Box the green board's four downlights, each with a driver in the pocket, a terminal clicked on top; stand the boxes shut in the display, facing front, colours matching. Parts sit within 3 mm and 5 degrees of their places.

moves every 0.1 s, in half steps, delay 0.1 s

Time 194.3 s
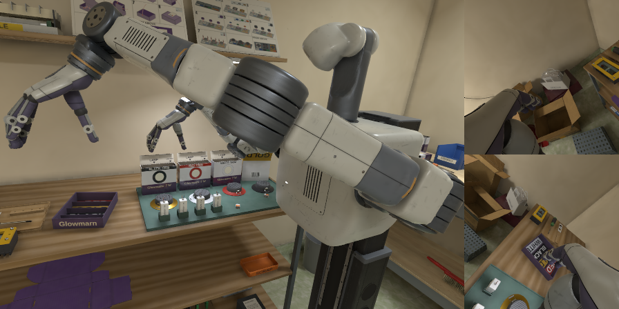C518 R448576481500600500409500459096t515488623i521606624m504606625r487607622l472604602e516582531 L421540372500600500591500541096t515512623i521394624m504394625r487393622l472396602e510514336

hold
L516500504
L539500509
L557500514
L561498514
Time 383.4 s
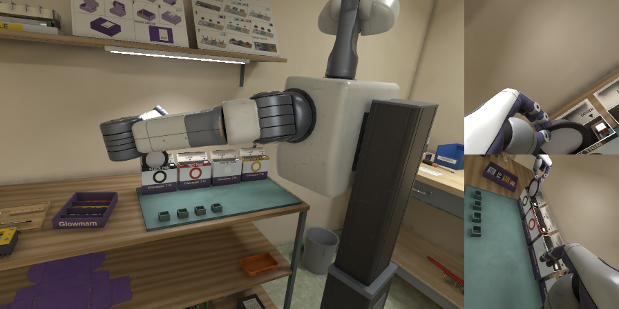C518 R545582532500600501404500527090t515494624i524600626m506599626r490540566l478539560e648555534 L425590522485595526542530414000t515460623i524447625m507447625r490457556l478458551e440548405

L496568505498500499500
L496564505e509522515
L498550504498500499500
L499532502
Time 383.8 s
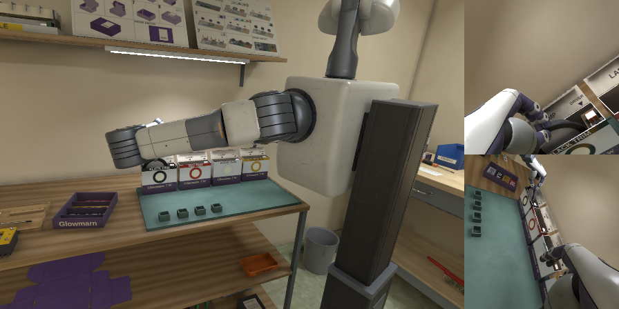C518 R545582532500600501404500527090t515494624i524600626m506599626r490540566l478539560e648555534 L424602522486596525542529414000t515460623i524447625m507447625r490457556l478458551e442553407

L500514500
hold
hold
R497502523500504500500t500506500i500495500m500495500 Lt502472486i496514493m498515491
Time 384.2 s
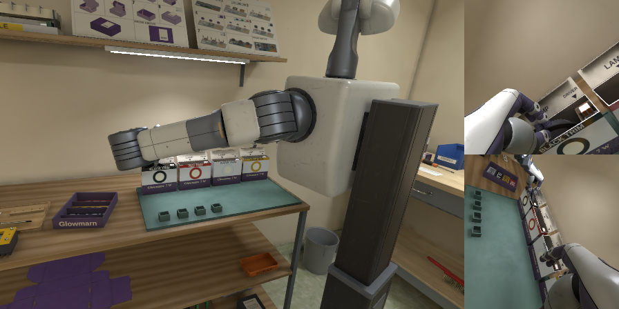C518 R545582532500600501404500527090t515494624i524600626m506599626r490540566l478539560e648555534 L424607523486596525542528414000t515460623i524447625m507447625r490457556l478458551e443555408

R493506545500508500500t500513500i500489500m500489500 Lt500490496i499505498m499506497
R488508566500518500500t500512500m500489500 Lt500501500i501499500m500499500
R487512575500528500500t500511500i500491500m500489500 L500496500t500503500i501497500m500497500
R487512581500538500500t500505500i500492500m500495500 L503476497t500504500i500495500m500495500
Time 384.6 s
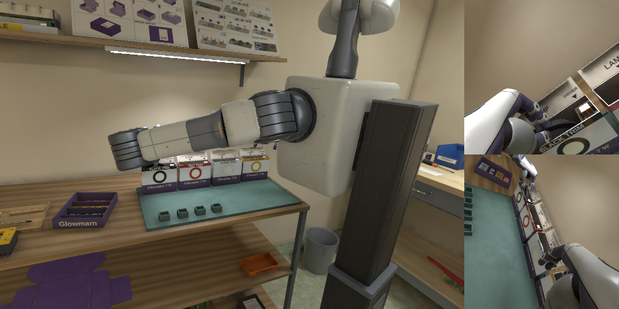C518 R543583539500600501405500532070t515505624i524590626m506590626r490540566l478539560e647556535 L424607523486596525542528414001t515462624i524446625m507446625r490457556l478458551e443555408

R484512586500544500500t500504500i500497500m500495500 L510452497498500499500t500509500i500490500m500489500r500502504l500502504
R484512586500546500500i500497500 L532440517493500495500t500508500i500492500m500492500r500501504l500501503
R485512585500546500500t500505500m500497500 L556446542488500493500t500505501r500502507l501502505
R486512587500548500500t501518498i499492499m500491498r500501498l501500498 L578458568484502491500r500500504l500500503
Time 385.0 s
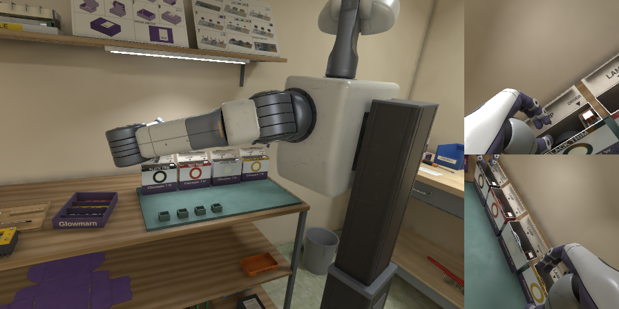C518 R541585555500600500418500557057t515511624i524584626m506583626r490540566l478539560e641559536 L427600523487596523543527414018t515469624i524437625m507436625r490459559l478459554e442551408

R486512587503548499500t500506499i500498499m500497499r500501500l501500500 L586474580480502490500r500500503l500500503e525474603
R485512585503546499500t499495500i500501500m501502500r500500501 L589480584479502487500r500500502l500500502e536472614
R484512582502544501500t499489501l500500501 L589482584479502487500r500500502e547472614
R486514576502538501500 L581482576482502491500
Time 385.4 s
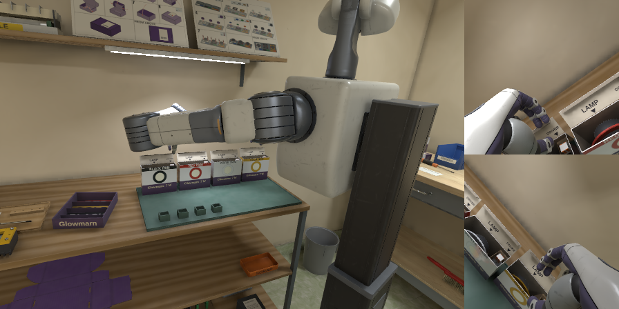C518 R538588572501600500440501580045t515519624i523580625m506579625r490541565l479539559e632563538 L443593537494599511543513411020t515471625i524436625m507436625r490459564l478460557e447547426

R489516569502532501500m500501500 L574486569486502492500r500500502l501500501
R491518555500524500500 L556498553491502496500r500501501
R492518540500516500500 L541508536494500498500r500501501
R495514522 L521510517l500501501
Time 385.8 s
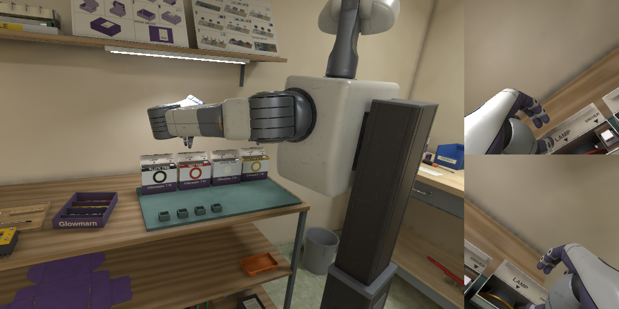C518 R536591586500600500459500591055t515512624i523582626m507582625r490540566l479539560e623564540 L458591550499600501542501409020t515471625i524436625m507436625r490459566l479460559e457543444

hold
R500500500
hold
hold
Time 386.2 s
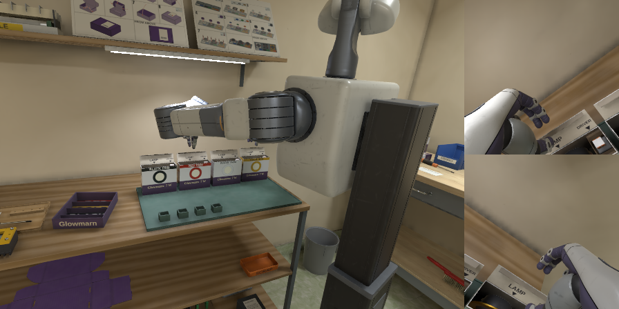C518 R535592589500600500462500592055t515512624i523582626m507582625r490540566l479539560e621565540 L461592552499600500543500409020t515471625i524436625m507436625r490460566l479461559e459544447

R497522512 L494522510501502498500t500511500i500488500m499488500
R494538521504500500500 L489540521t500517500i500482500m499483500
R488534530511500505500 L486536529509502504500i500485500m500485500
R484512534522500509500 L486514535521500511500
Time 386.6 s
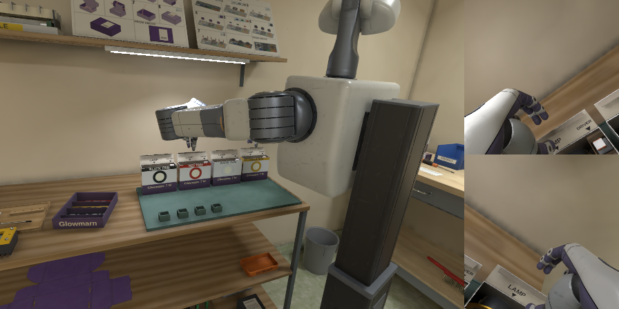C518 R535596591500600501462500592055t515512624i523582626m507582625r490540566l479539560e621566539 L460596553500600500542500409040t515480625i524425625m506425625r490460566l479461560e461546448

R482504538531502515500 L481506536531500515500
R484510534533502514500 L482510534533500515500
R488516525526500511500 L487514527526500511500e502518496
R494514515 L494514515513500505500
